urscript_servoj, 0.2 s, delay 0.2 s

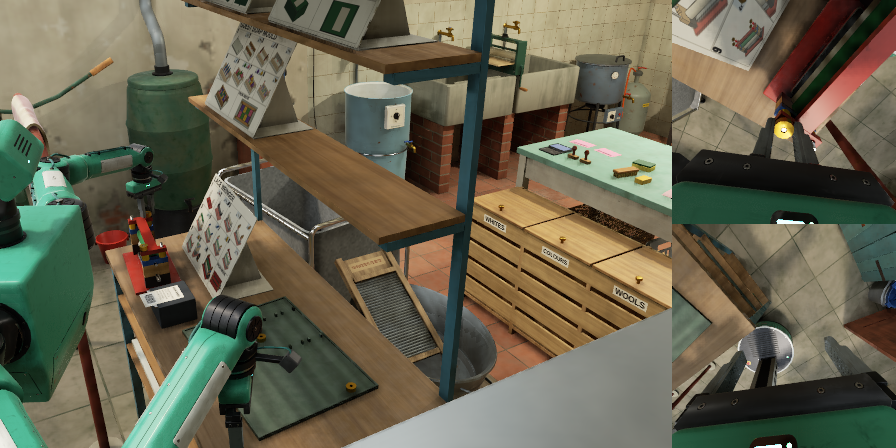R joints 72 53 -53 116 -90 115 -120, 506 -278 1186, 0 0 -100, 0 -100 0, 110. L joints 94 117 -103 58 93 -82 -100, 75 938 1024, -1 0 -100, -65 -76 1, 25. Torso joints 744. Base. Camera 621 -1097 1957, 5 90 -44, 100 -5 0
servoj([1.2603, 0.9179, -0.9215, 2.0196, -1.5720, 2.0099, -2.1013]) # right
rq_move(0) # right
servoj([1.6427, 2.0503, -1.7934, 1.0188, 1.6243, -1.4230, -1.7392]) # left
rq_move(197) # left
set_torso([0.744])
set_base([0.000, 0.000, 0.0000])

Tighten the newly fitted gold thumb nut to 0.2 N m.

servoj([1.6412, 2.0514, -1.7925, 1.0207, 1.6244, -1.4238, -1.7367]) # left
rq_move(162) # left
set_base([0.000, 0.000, -0.0002])
